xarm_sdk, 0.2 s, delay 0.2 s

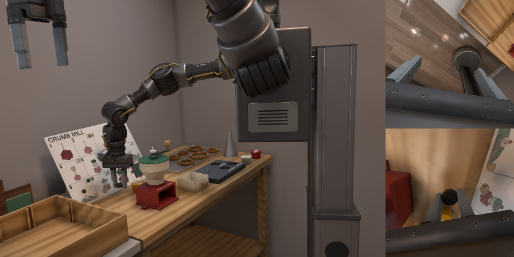R 631 -217 59, 0 0 -100, 100 -5 0, 29. L 463 429 546, 0 0 -100, 0 -100 0, 110. Base. Camera 57 1052 539, 20 -96 -20, -98 -19 -6
right.set_servo_cartesian([631.1, -217.0, 59.2, 179.9, 0.0, 87.3])
right.set_gripper_position(228)
left.set_servo_cartesian([462.7, 429.2, 545.6, 179.9, 0.1, 0.1])
left.set_gripper_position(850)
base.move(0.0, 0.0, 0.0)

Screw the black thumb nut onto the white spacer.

right.set_servo_cartesian([601.2, -213.0, 163.8, 180.4, -0.5, 108.5])
right.set_gripper_position(0)
left.set_servo_cartesian([462.2, 428.9, 545.9, 180.0, 0.0, 0.1])
